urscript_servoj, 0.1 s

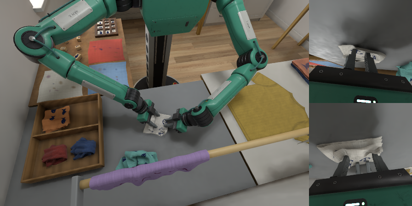R joints 84 53 -122 112 -113 23 5, 520 -178 19, 25 51 -82, -90 44 0, 58. L joints 63 11 -87 71 -76 61 -70, 547 -126 18, -32 -57 -76, 88 -48 -1, 22. Torso joints 652. Base. Camera 826 -284 719, -50 15 -85, 24 97 3
servoj([1.4593, 0.9282, -2.1274, 1.9592, -1.9803, 0.4013, 0.0863]) # right
rq_move(121) # right
servoj([1.0987, 0.1888, -1.5187, 1.2454, -1.3281, 1.0605, -1.2226]) # left
rq_move(204) # left
set_torso([0.652])
set_base([0.000, 0.000, 0.0000])

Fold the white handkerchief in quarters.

servoj([1.4647, 0.9502, -2.1395, 1.9650, -1.9645, 0.3982, 0.0561]) # right
servoj([1.0980, 0.1859, -1.5220, 1.2405, -1.3309, 1.0614, -1.2230]) # left
set_base([0.000, 0.000, -0.0002])
